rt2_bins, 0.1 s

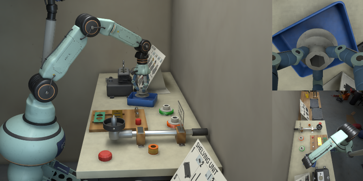R 447 278 90, -1 0 -100, -36 93 0, 31, tips 0 -24 146, 20 11 147, -20 12 146. Base. Camera 452 -1462 673, -2 95 -32, 100 2 -1

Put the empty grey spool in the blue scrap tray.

0 129 129 118 128 128 128 227 128 128 128 128 128 128 128 128 128 128 128 128
